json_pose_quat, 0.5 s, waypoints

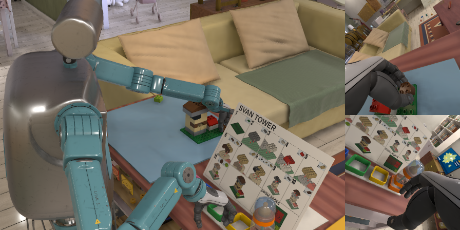R 384 -321 947, 0 0 -100, 100 0 0, 57, tips 15 10 124, 21 83 125, 4 83 125. L 661 317 836, 4 -1 -100, -64 -77 -2, 24, tips 15 -27 124, 21 -67 125, 4 -66 124. Base. Camera 22 -1228 1852, 23 84 -50, 97 -26 1
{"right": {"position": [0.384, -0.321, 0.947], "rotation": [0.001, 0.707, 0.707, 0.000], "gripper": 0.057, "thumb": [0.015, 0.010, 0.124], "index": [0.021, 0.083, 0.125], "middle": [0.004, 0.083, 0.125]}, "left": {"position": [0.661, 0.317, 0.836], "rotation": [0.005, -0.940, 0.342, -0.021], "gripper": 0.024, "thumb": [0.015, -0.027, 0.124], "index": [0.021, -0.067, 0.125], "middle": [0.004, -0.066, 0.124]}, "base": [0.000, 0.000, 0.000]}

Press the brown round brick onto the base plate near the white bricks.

{"right": {"position": [0.385, -0.321, 0.948]}, "left": {"position": [0.661, 0.317, 0.834], "rotation": [0.005, -0.939, 0.342, -0.019], "gripper": 0.032, "thumb": [0.015, -0.023, 0.124], "index": [0.021, -0.072, 0.126], "middle": [0.004, -0.069, 0.125]}}
